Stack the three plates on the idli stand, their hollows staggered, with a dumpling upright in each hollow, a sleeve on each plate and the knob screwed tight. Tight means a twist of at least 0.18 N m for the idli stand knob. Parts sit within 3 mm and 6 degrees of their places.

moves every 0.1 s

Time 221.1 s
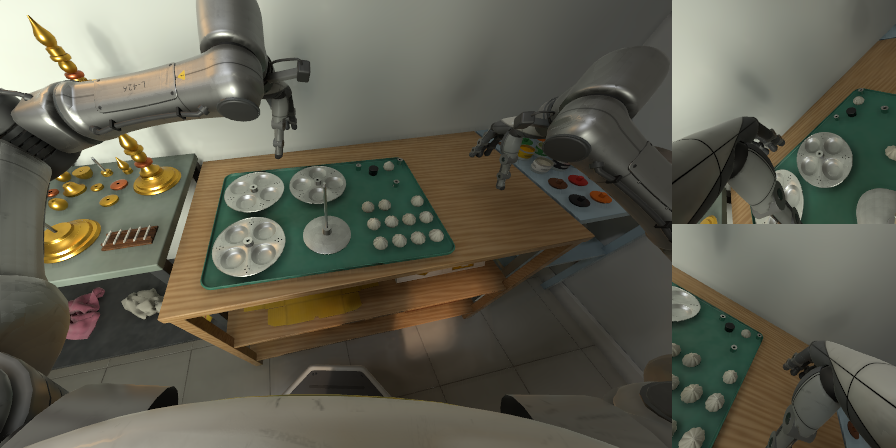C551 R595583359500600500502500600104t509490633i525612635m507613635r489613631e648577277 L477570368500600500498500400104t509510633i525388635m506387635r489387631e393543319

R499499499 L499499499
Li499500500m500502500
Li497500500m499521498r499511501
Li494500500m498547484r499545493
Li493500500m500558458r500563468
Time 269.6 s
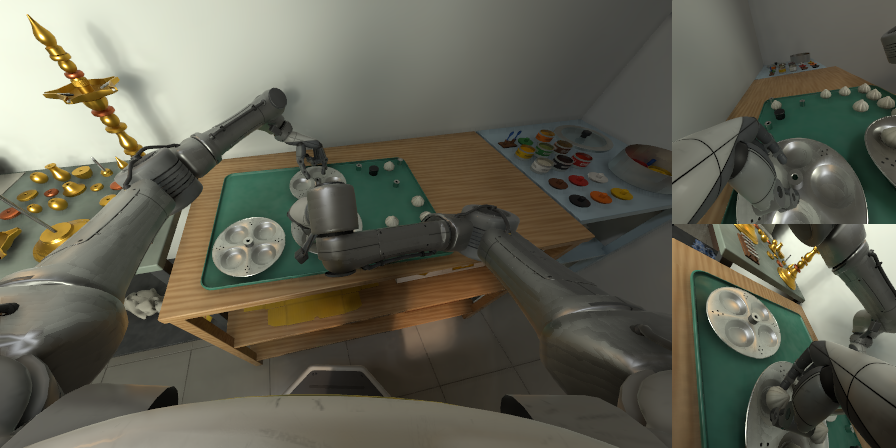C551 R491618335518597519427500568015t515529634i517573635m507548569r489546562e584596319 L488622402519591464411500455024t514477635i517422636m507453580r489457571e424571330

R500503499t500499500i500499500
Ri500501500
hold
R501499499t500499500i500501500
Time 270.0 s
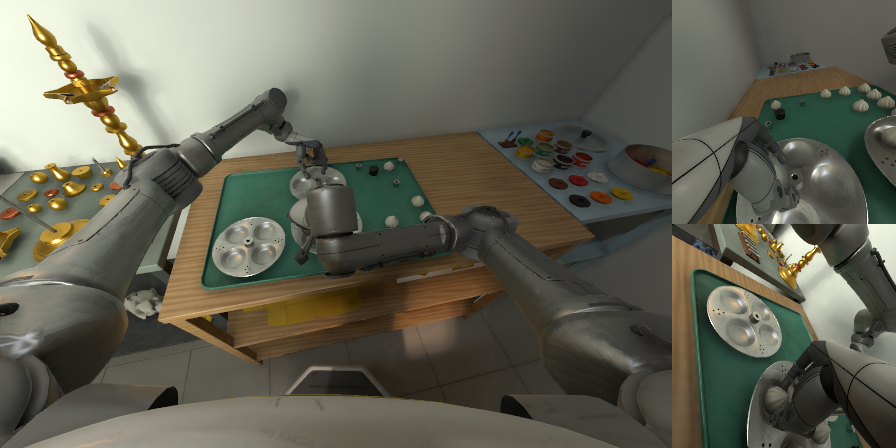C551 R491618335518597519427500568018t515528634i517574635m507548569r489546562e584596319 L489622402519591464411500455024t514477635i517422636m507453580r489457571e424571330

Ri500501500
Rt499498500i500503500
hold
R500498499t500501500i500499500
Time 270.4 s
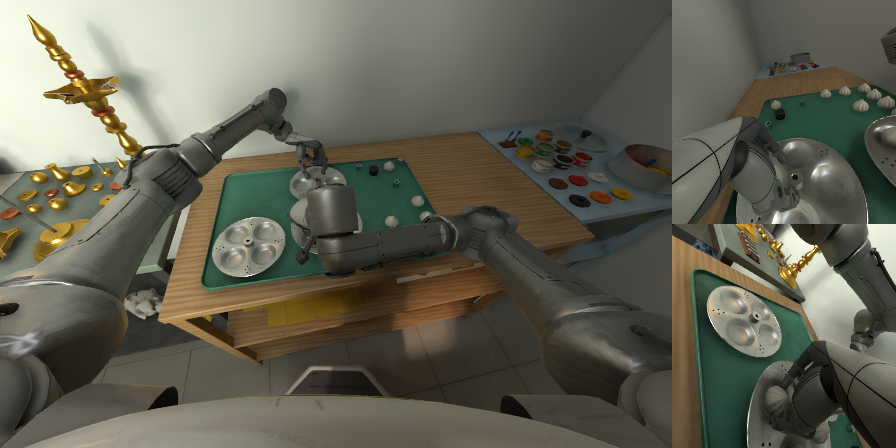C551 R491618335518597519427500568021t514526634i517577635m507548569r489546562e584596319 L488622402519591464411500455024t514477635i517422636m507453580r489457571e424571330

R499493497t500501500m500499505r500499504
R499486495t500501500i500499500m500499508r500499506
R503476493499500501500t500499500m500499508r500499506
R511468492498500502500m500500506r500499505
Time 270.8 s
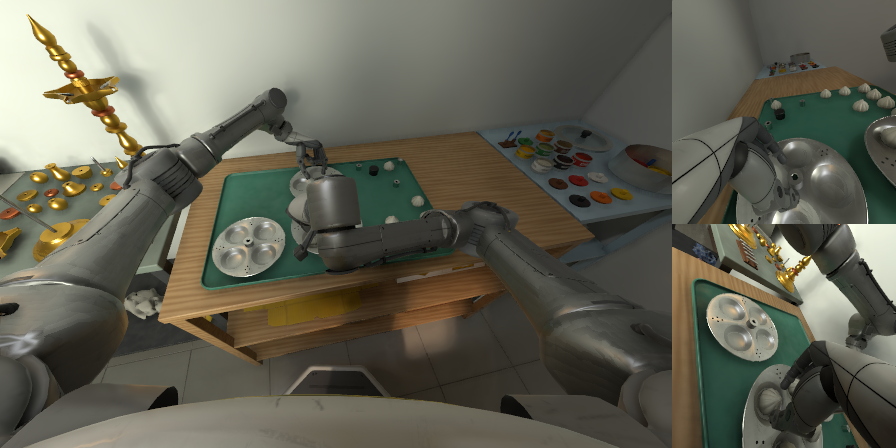C551 R492611333517597518427500568019t515526634i517575635m507547577r489544568e583594320 L489622402519591464411500455024t514477635i517422636m507453580r489457571e424571330

R527465493496500504500m500500502r500499504e525485501
R542468496494500505500m499500502
R551475503493500506500
R554482509493500506500
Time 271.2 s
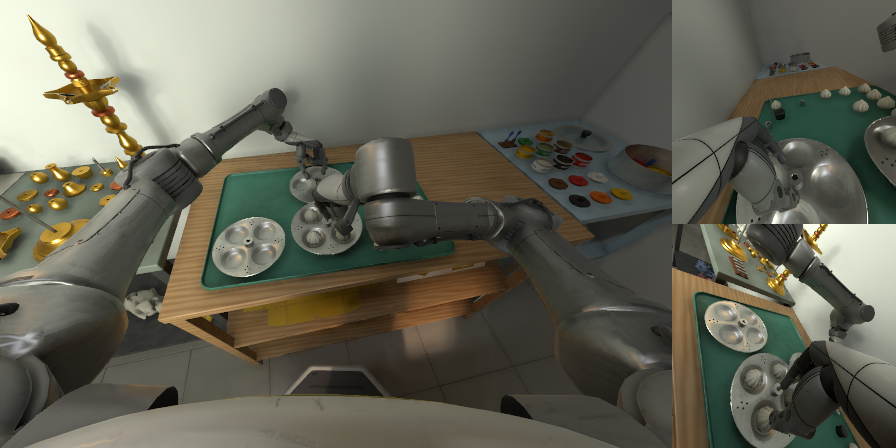C551 R508600333509599510427500568019t514526634i517575635m506547580r489544571e597590318 L488622402519591464411500455024t514477635i517422636m507453580r489457571e424572330

R554488517493500506500
R552493525493501506500
R546498533493501506500
R541502539493500506500
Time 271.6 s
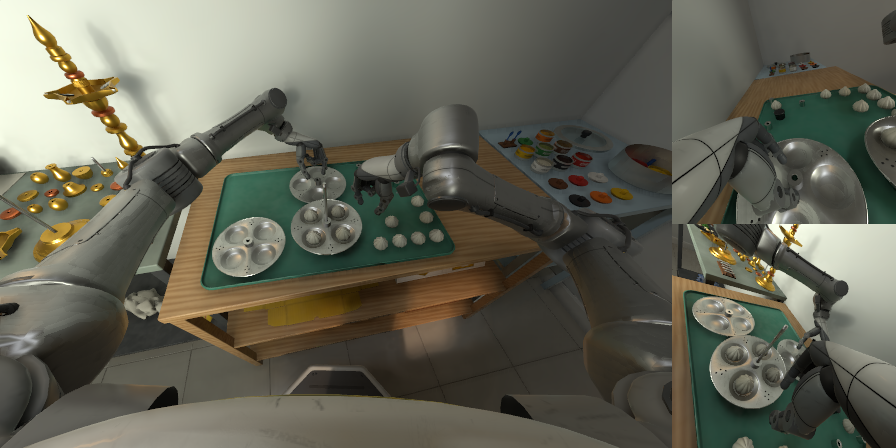C551 R527598344500600500427500568019t514526634i517575635m506547580r489544571e620587306 L488622402518591464411500455024t514477635i517422636m507453580r489457571e423572330

R535506544493500507500
R531509547493500507500
R528512548494501506500
R526514549494501506500
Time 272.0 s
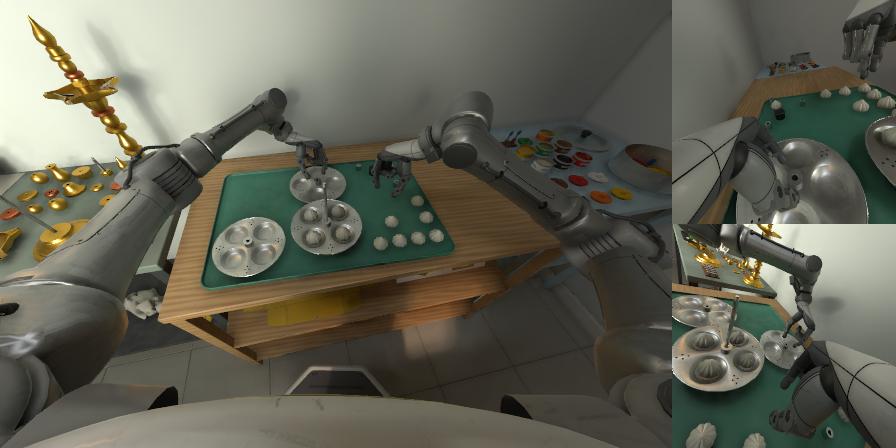C551 R540602363491599489427500568019t514526634i517575635m506547580r489544571e627586301 L488622402518591464411500455024t514477635i517422636m507453580r489457571e423572330

R524518548494500506500
R523520548494500506500
R523522547495500506500
R523523545495501506500
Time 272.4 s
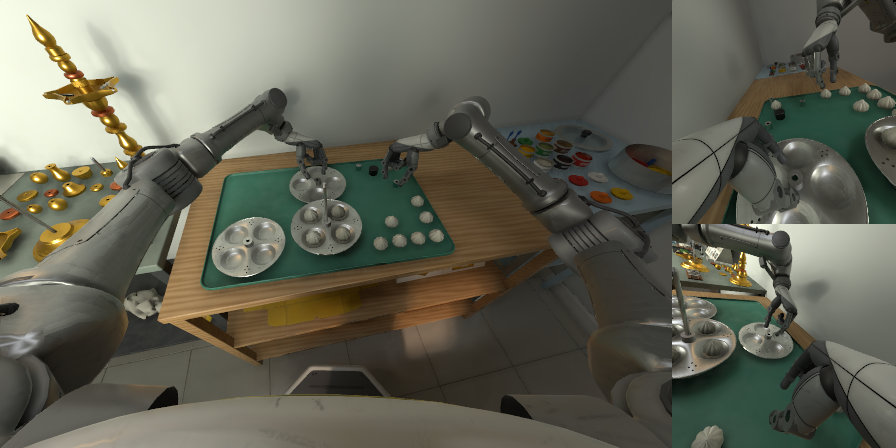C551 R550611382481596480427500568019t514526634i517575635m506547580r489544571e623586304 L488622402518591464411500455024t514477635i517422636m507453580r489457571e423572330

R522525543494501505500
R521525540494500505500
R518522534496500504500
R515518526497500503500
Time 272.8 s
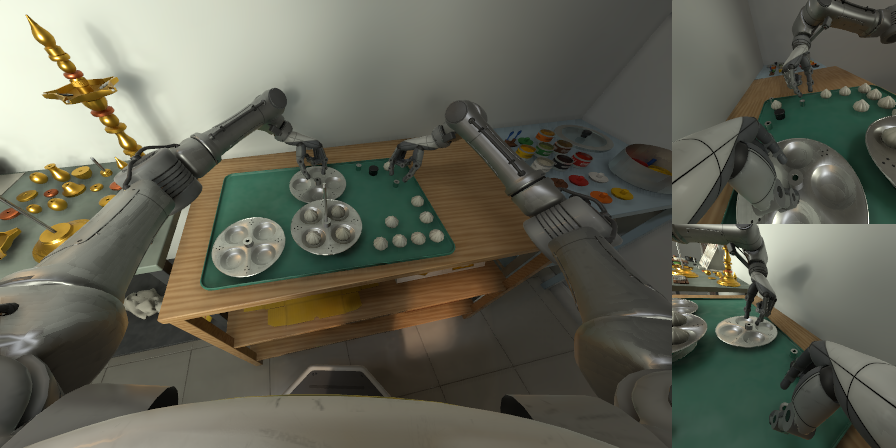C551 R558620398473592472427499568019t514526634i517575635m506547580r489544571e614585311 L488622402518591464411500455024t514477635i517422636m507453580r489457571e423571329

R509512517498500501500
R505507510499500500500
R501503503
R500500500
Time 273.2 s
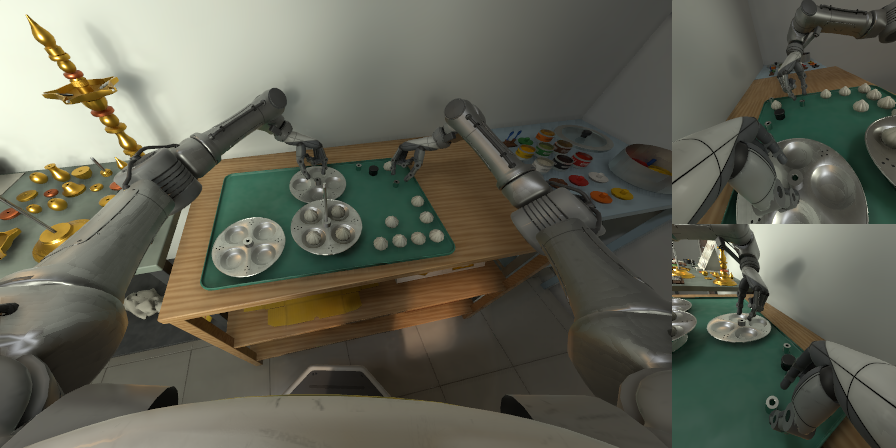C551 R561623402472591470427500568019t514526634i517575635m506547580r489544571e609583315 L488622402518591464411500455024t514477635i517422636m507453580r489457571e423572329

hold
R499499499500500500500
R499499498
R499499498
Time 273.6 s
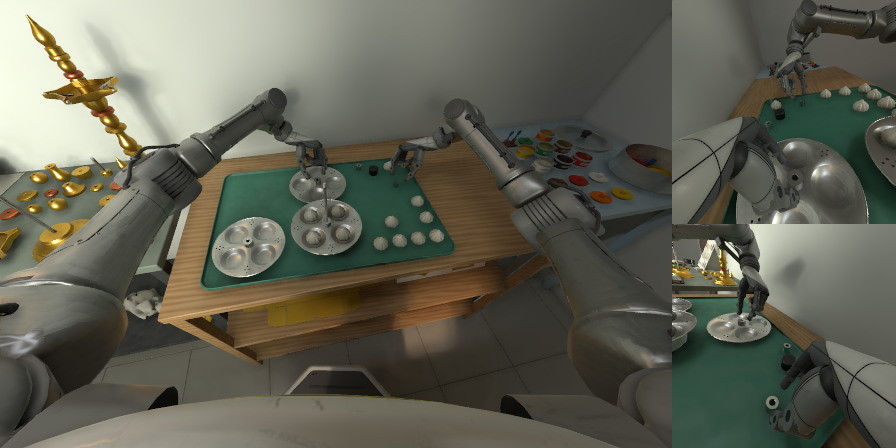C551 R560624402472591470427500568019t514526634i517575635m506547580r489544571e609583315 L488622402518591464411500455024t514477635i517422636m507453580r489457571e423572329

R498502497
R497506496
R495510495
R495511495
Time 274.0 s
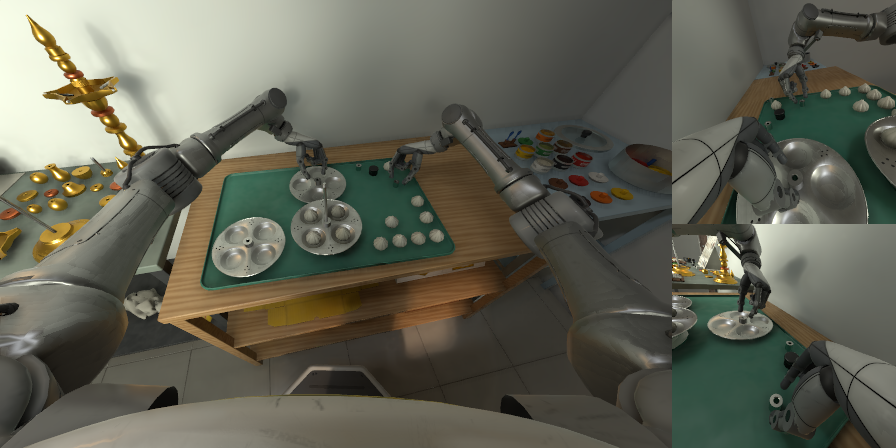C551 R559627401472591470427500568019t514526634i517575635m506547580r489544571e609585314 L488622402518591464411500455024t514477635i517422636m507453580r489457571e423572329

R496509495
R498506496t500502500i499499500
R498503497t501505500i500495500
Rt501508500i500492500
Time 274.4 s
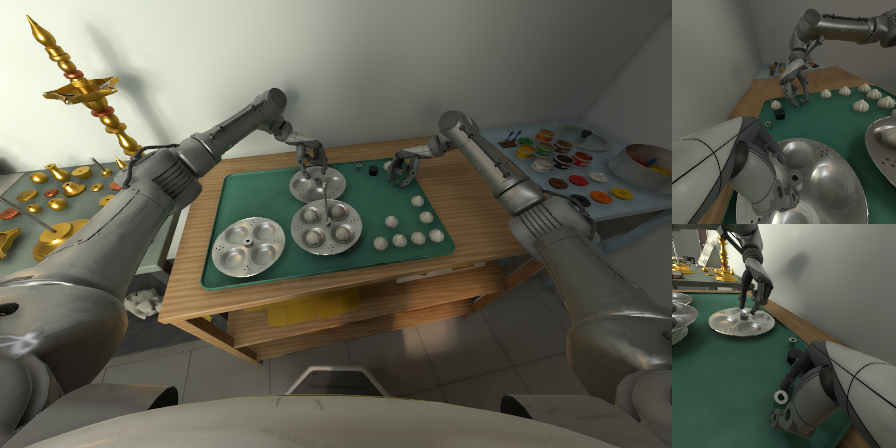C551 R558629400472591470427500568015t515529634i517573636m506547580r489544571e609587313 L488622402518591464411500455024t514477635i517422636m507453580r489457571e423572329

Rt501504500i500495500
Rt501504500i500495500
Rt501503500i500496500
Rt500501500i500498500
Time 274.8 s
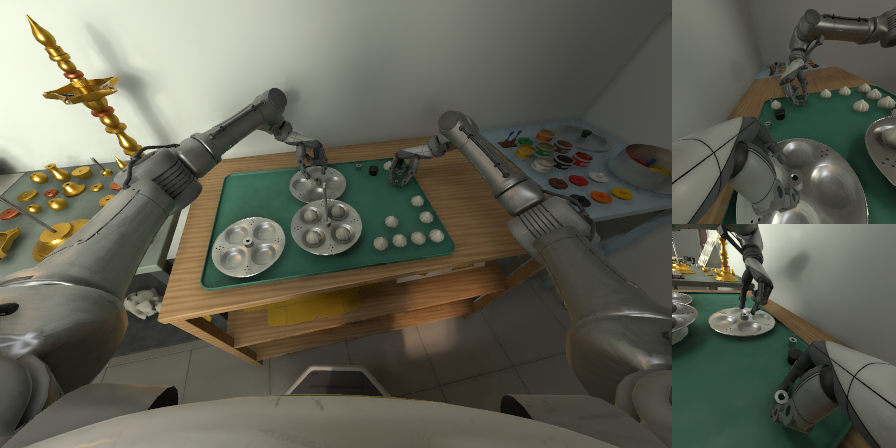C551 R558630400472591470427500568008t516533634i517567636m506547580r489544571e609587313 L488622402518591464411500455024t514477635i517422636m507453580r489457571e423572329

Rt500505499i500494499m500500499r500500499
Rt501507498i501493498m501500496r500500497
Rt500505499i500495499
R497494497m500500497r500500497
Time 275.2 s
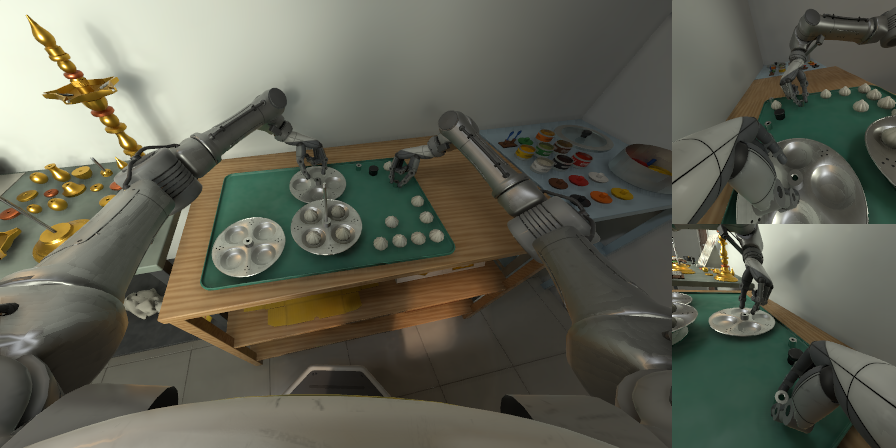C551 R558629400472591470427500568006t516534634i517566636m507547576r489544568e609587313 L488622402518591464411500455024t514477635i517422636m507453580r489457571e423572329

R494488494t500504499m500500497r500501497
R489477488
R484468483
R478462478t500505499i501495499
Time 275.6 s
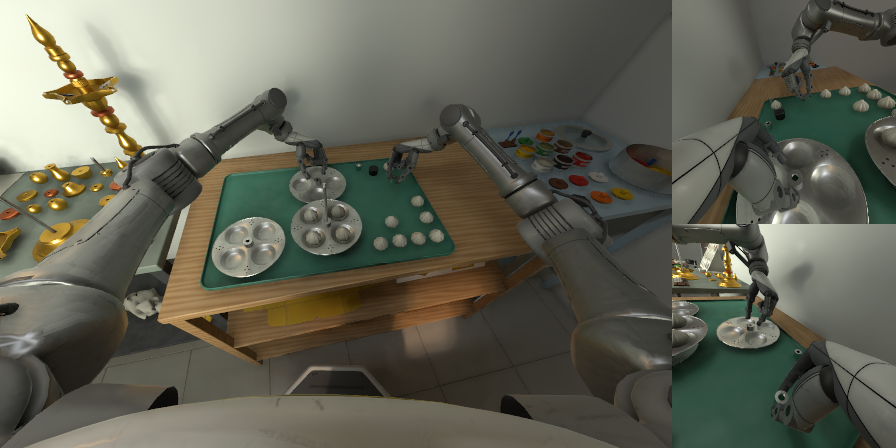C551 R553620395473592471427500568006t516534634i517566636m507547574r489545566e612587312 L488622402518591464411500455024t514477635i517422636m507453580r489457571e423572329

R473461475t500506499i501494498m500500499r500500499
R470462473t500507499i501493498m500501498r500500498
R468463472t500508498i501493498r500501498
R467465471t501507498m500500498
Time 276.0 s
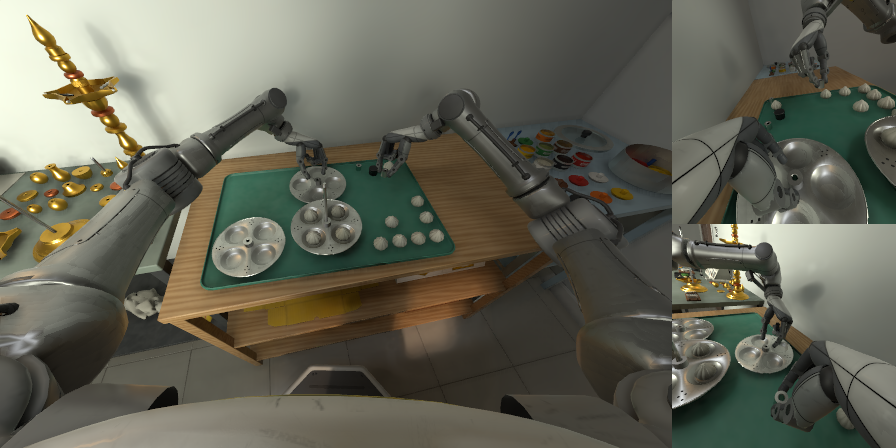C551 R541605384473592471427500569006t516534634i517566636m507548572r489545564e616585310 L488622402518591464411500455024t514477635i517422636m507453580r489457571e423572330

R467466470t500506498i501495498
R466467469t500505499i501495499m500499500
R466468469t500505499m500500501r500499501
R465469469t501508498i501493498
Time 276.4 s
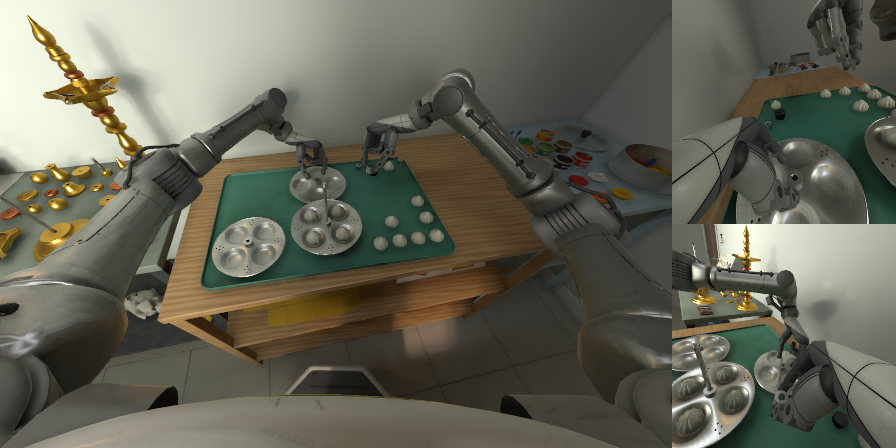C551 R527592372473592471427500569006t516534634i517566636m507547572r489545564e616583311 L488622402518591464411500455024t514477635i517422636m507453580r489457571e423572330

R465469469t500507498m500501500r499500500
R464471467t500505498i500494498
R464473467t500505499i500495499
R464478467t501507498i501493498
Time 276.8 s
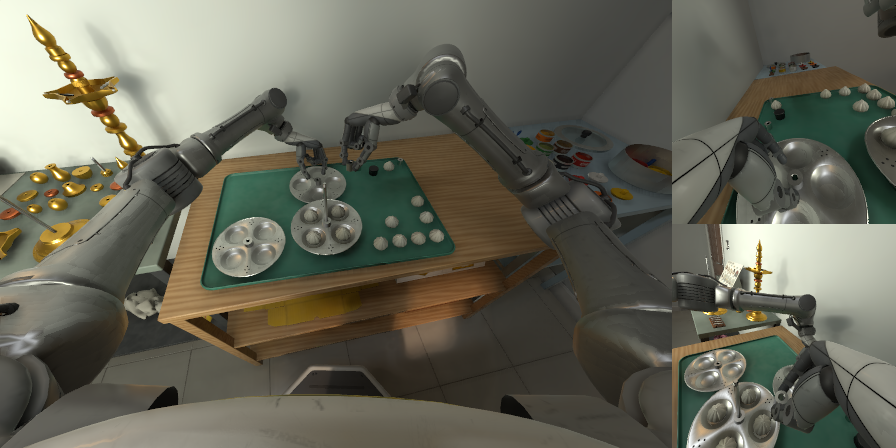C551 R513580359473592471427500569007t516534634i517566636m507548572r488545564e611579316 L488622402518591464411500455024t514477635i517422636m507453580r489457571e423572330

R465484467t500508498r501500500
R470493471t500508498i501492498m500500499r501500499
R475499476t501508498
R484503484t500508498m500500498
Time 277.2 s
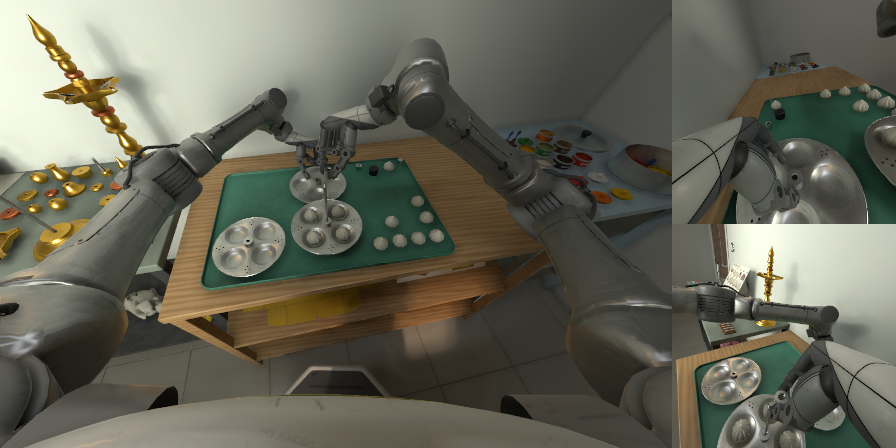C551 R501578348473592471427500568006t516535634i517566636m507548571r489545563e605578319 L488622402518591464411500455024t514477635i517422636m507453580r489457571e424572330

R490503490t500507499
R496502495t500506499i501494498
Rt500505499m499500501
Rt500505499i501496499m499499502r500500501
